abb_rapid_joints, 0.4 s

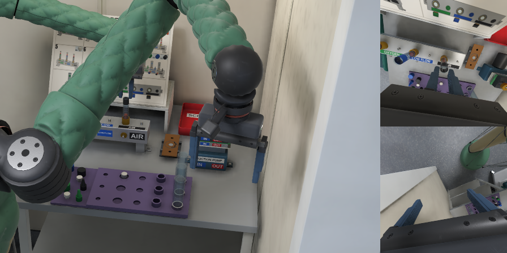R joints 121 14 52 130 49 91 26, 81 -650 565, 0 0 -100, 0 100 0, 110. L joints 103 7 -112 79 106 -72 80, 829 -163 215, 1 0 -100, 20 -98 0, 22. Torso joints 760. Base. Camera -871 -811 1272, 82 20 -54, 28 -96 7
T_ROB_R: MoveAbsJ [121.1,13.8,52.2,129.6,49.0,90.9,26.0], vmax, fine, tool0;
T_ROB_R: g_MoveTo 110.0;
T_ROB_L: MoveAbsJ [103.0,6.8,-111.9,79.5,106.4,-72.4,79.6], vmax, fine, tool0;
T_ROB_L: g_MoveTo 21.7;
Set_torso [759.6];
Set_base [0.0,0.0,0.0];

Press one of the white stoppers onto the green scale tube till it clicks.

T_ROB_L: MoveAbsJ [105.4,10.3,-113.0,91.1,104.9,-69.8,87.1], vmax, fine, tool0;
T_ROB_L: g_MoveTo 28.7;
